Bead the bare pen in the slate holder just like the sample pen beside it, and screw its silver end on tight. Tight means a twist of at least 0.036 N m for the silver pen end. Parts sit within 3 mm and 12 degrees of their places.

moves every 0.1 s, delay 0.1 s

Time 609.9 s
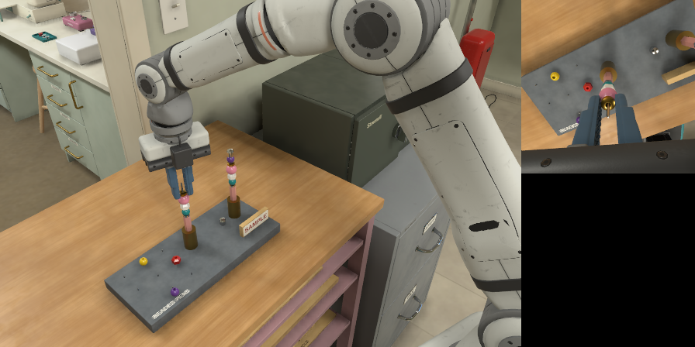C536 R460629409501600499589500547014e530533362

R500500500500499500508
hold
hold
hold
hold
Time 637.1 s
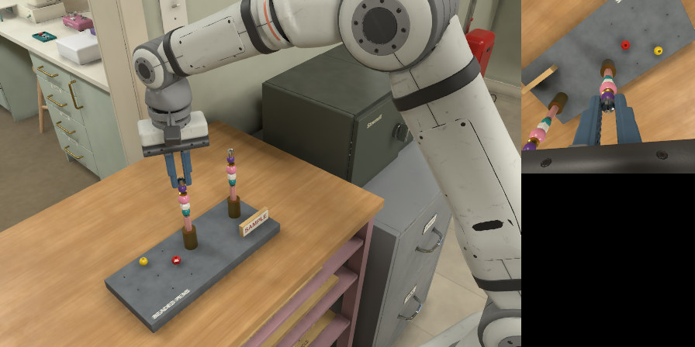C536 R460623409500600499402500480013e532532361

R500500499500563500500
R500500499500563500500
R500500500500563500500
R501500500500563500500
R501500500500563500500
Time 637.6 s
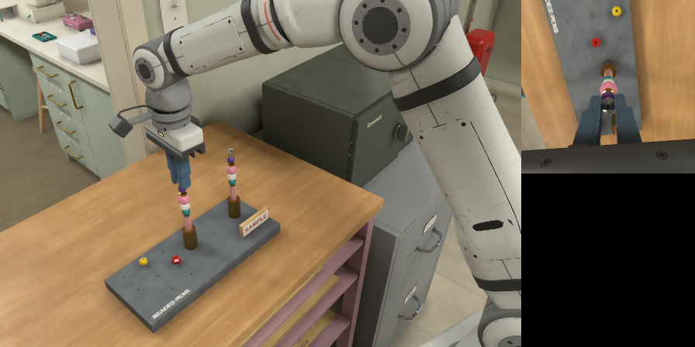C536 R460623409500600499439501580013e532531361

R500500500500563500500
R500500500500563500500
R500500500500563500500
R500500500500563500500
R500500500500564500500
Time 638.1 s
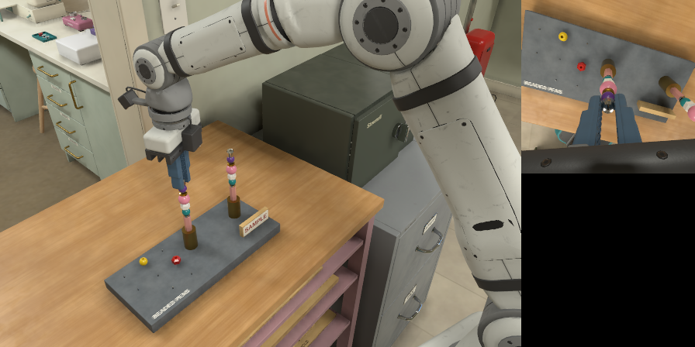C536 R460623409500600500545500589013e532531361

R500500500500564500500
R500500500500563500500
R500500500500563500500
R500500500500563500500
R500500500500563500500
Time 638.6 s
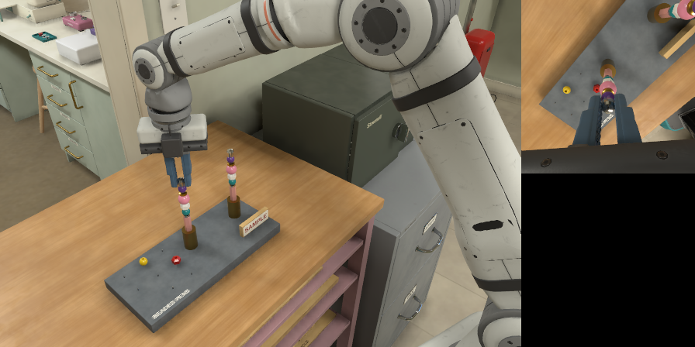C536 R460623409500600500600500498013e532532361

R501500499500563500500
R501500499500563500500
R500500500500563500500
R500500500500563500500
R500500500500561500500
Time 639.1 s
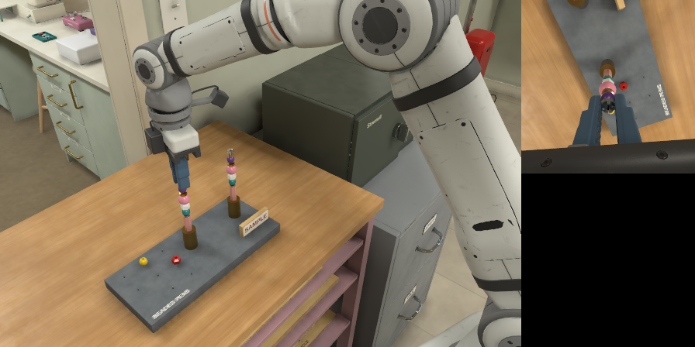C536 R460623409501600499542499409013e532532361

R500500500500551500500
R500500500500538500500
R500500500500521500500
hold
hold
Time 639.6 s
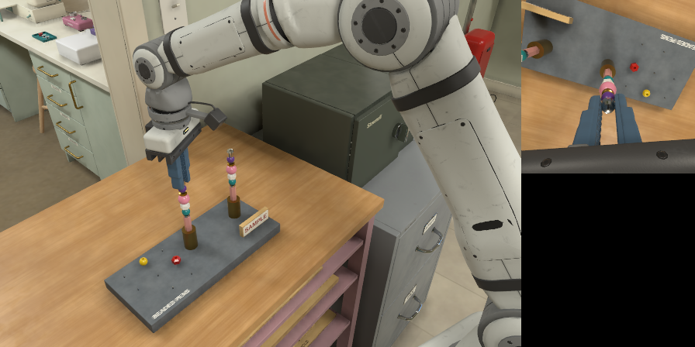C536 R460623409500600499465499406013e532532361

hold
R500500500501487500508
R500500500501473500500
R500500499500456500500
R500500500500445500500
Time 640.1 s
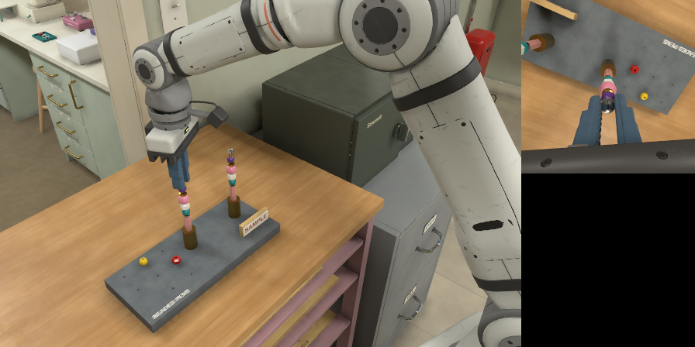C536 R460623409500600500482500402013e532531361

R500500500500439500500
R501499500500437500500
R500499500500436500500
R500500500500437500500
R500500500500437500500
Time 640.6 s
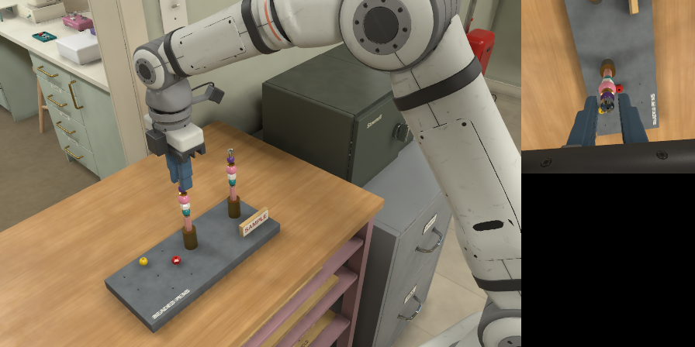C536 R460623409500600500576500435021e532531361

R500500500500437499500
R500499500500437499500
R500500499500437500500
R500500499500437500500
R501500500500437500500
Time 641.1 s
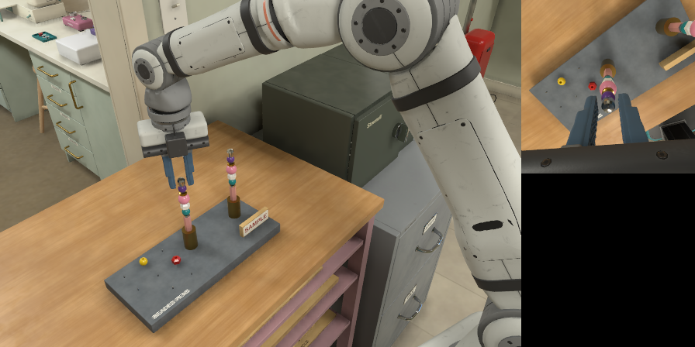C536 R460623409500600500591500540021e532531361

R500500500500437500500
R500500500500437500500
R500499500500437500500
R500499500500437499500
R500500500500437499500
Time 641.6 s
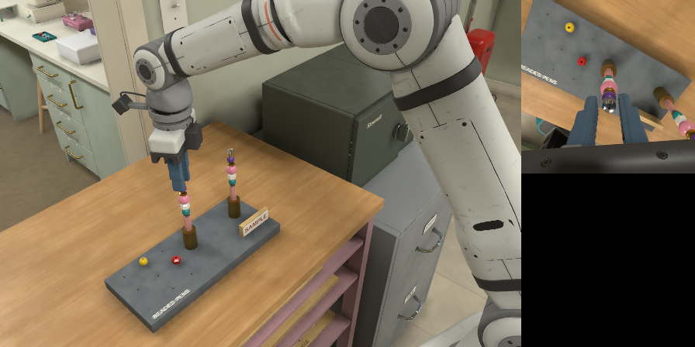C536 R460623409500600500504500600021e532531361

R500500500500437500500
R500500500500437500500
R501500500500437500500
R500500500500437500500
R500500500500437500500
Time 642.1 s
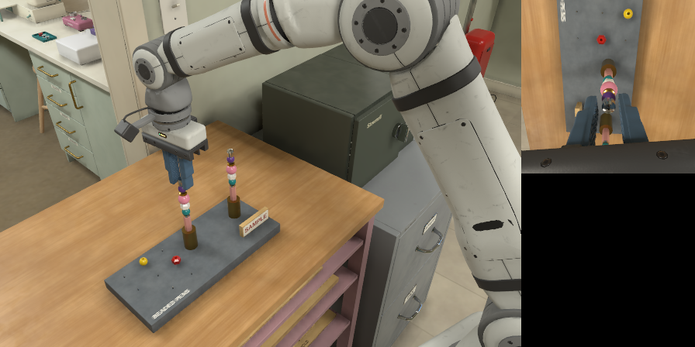C536 R460623409501600500412501547021e532532361

R500499500500437500500
R500500500500439500489
R500500500500449500500
R500500500500464500500
R500500499500492500500
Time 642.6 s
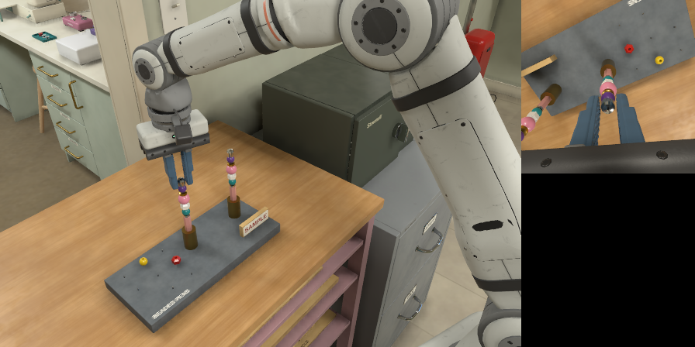C536 R460623409500600500416500446014e532532361

R500500499500518500500
R501500500500542500500
R500500500500556500500
R500500500500562500500
R500500500500563500500
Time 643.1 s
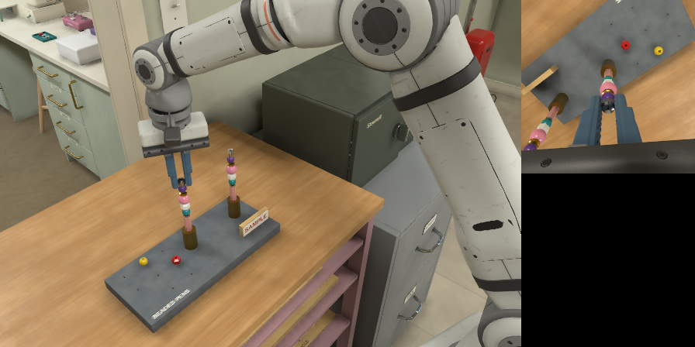C536 R460623409500600500402500481013e532531361

R500500500500563500500
R501500500500563500500
R500500500500563500500
R500500500500563500500
R500500500500563500500
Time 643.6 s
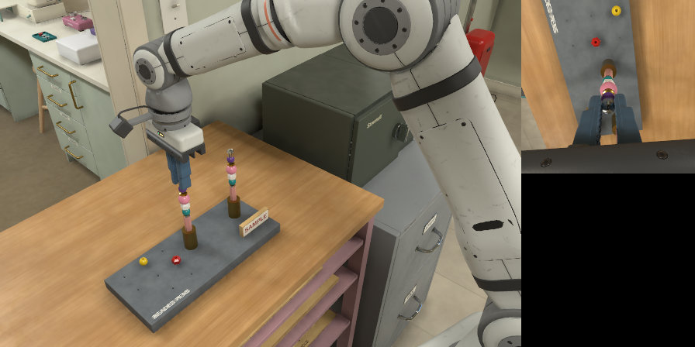C536 R460623409500600500440500580013e532531361

R500500500500563500500
R500500500500563500500
R500500500500563500500
R501500500500563500500
R501500500500563500500
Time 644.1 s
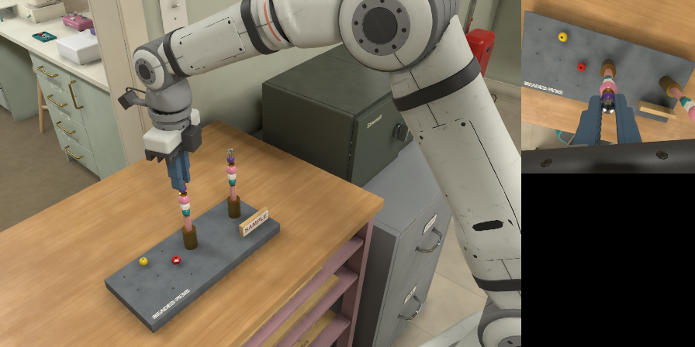C536 R460623409500600500546500589013e532532361

R500500500500563500500
R500500500500563500500
R500500499500563500500
R500500499500563500500
R500500500500563500500
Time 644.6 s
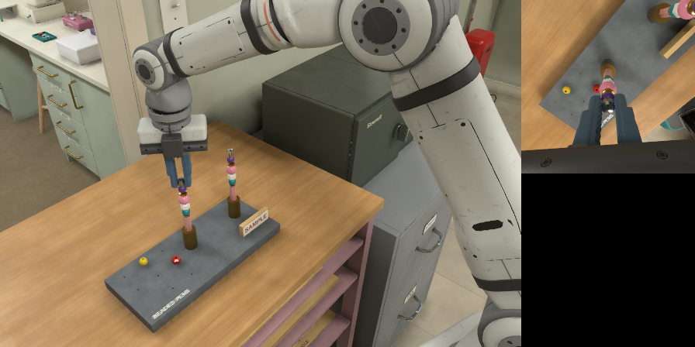C536 R460623409500600500600500498013e532531361

R500500500500564500500
R500500500500564500500
R500500500500563500500
R500500500500563500500
R501500500500561500500
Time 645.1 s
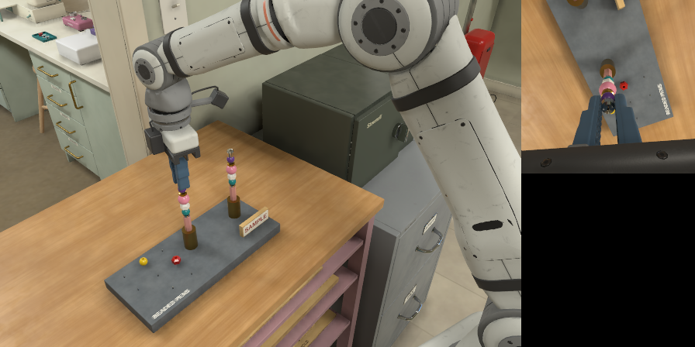C536 R460623409500600499541499409013e532532361

R501500500501551500500
R500500500501537500500
R500500499500521500500
hold
R500500500
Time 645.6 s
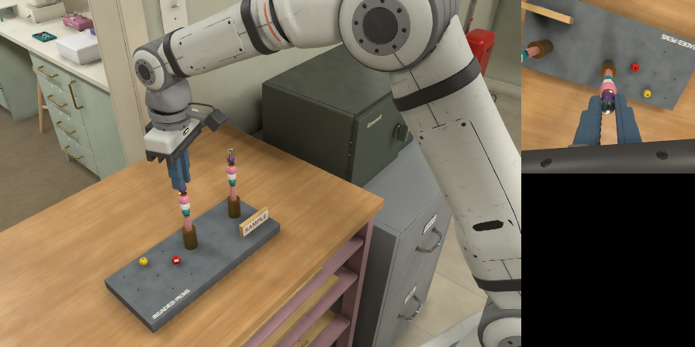C536 R460623409500600500465500406013e532531361

hold
R500500500500498500510
R500500500500487500508
R500500500500474500500
R500500500500458500500
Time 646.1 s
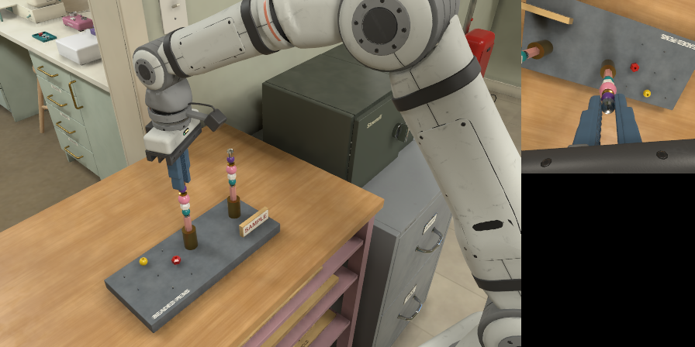C536 R460623409500600500470500404015e532532361

R500499500500445500500
R500499500500439500500
R500499500500437500500
R500500500500437500500
R500500500500437500500
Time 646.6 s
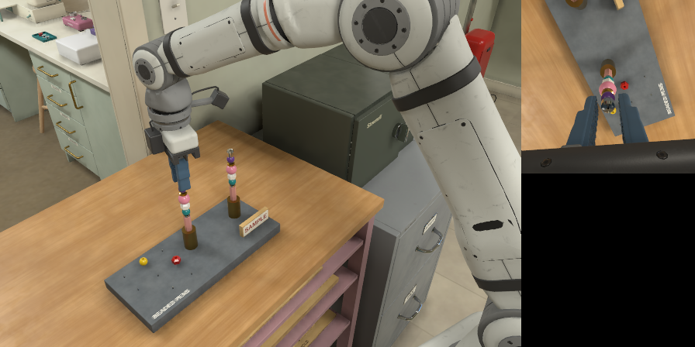C536 R460623409500600500559500419021e532531361

R500500500500438500500
R500499500500438500500
R500499500500438500500
R500499500500437500500
R500500500500437499500
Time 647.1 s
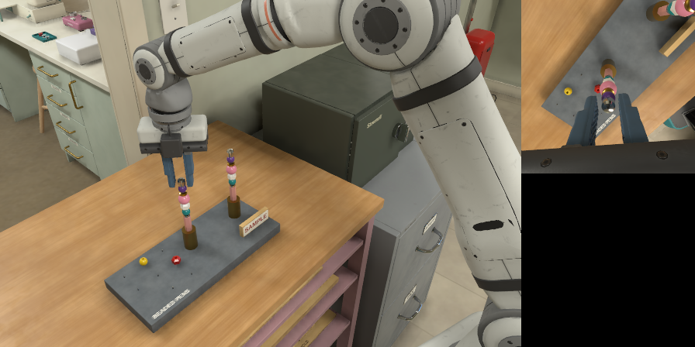C536 R460623409500600500599500517021e532531361

R500500500500437499500
R500500499500438500500
R501500500500438500500
R501500500500437500500
R500500500500437500500
